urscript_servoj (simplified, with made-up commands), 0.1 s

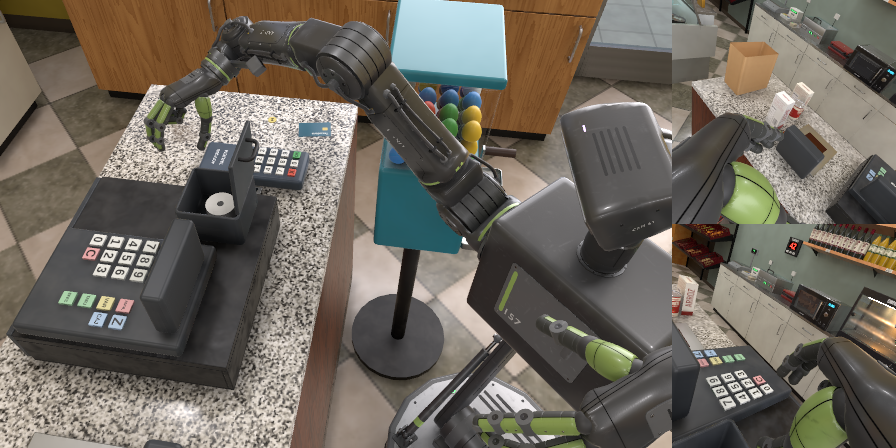R joints 154 33 106 75 83 80 89, 379 -636 300, 44 25 -86, 90 -15 41, 63, tips 15 7 125, 24 85 125, 6 86 125, -10 40 66, -22 40 59. L joints 133 46 -59 109 102 -89 117, 338 77 534, 19 -80 -57, -95 -29 9, 96, tips 15 12 123, 21 -106 124, 4 -106 125, -13 -107 122, -28 -104 102. Torso joints 408. Camera 595 151 1019, -36 -51 -78, -81 59 0
right: servoj([2.6935, 0.5691, 1.8555, 1.3158, 1.4535, 1.3959, 1.5475])
right: rq_move(87)
right: set_thumb([0.015, 0.007, 0.125])
right: set_index([0.024, 0.085, 0.125])
right: set_middle([0.006, 0.086, 0.125])
right: set_ring([-0.010, 0.040, 0.066])
right: set_little([-0.022, 0.040, 0.059])
left: servoj([2.3191, 0.8014, -1.0353, 1.8947, 1.7803, -1.5545, 2.0356])
left: rq_move(0)
left: set_thumb([0.015, 0.012, 0.123])
left: set_index([0.021, -0.106, 0.124])
left: set_middle([0.004, -0.106, 0.125])
left: set_ring([-0.013, -0.107, 0.122])
left: set_little([-0.028, -0.104, 0.102])
set_torso([0.408])

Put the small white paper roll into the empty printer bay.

right: servoj([2.6959, 0.5681, 1.8554, 1.3168, 1.4598, 1.3898, 1.5453])
right: rq_move(86)
right: set_middle([0.006, 0.085, 0.125])
right: set_little([-0.021, 0.040, 0.059])
left: servoj([2.3187, 0.8027, -1.0348, 1.8943, 1.7808, -1.5548, 2.0343])
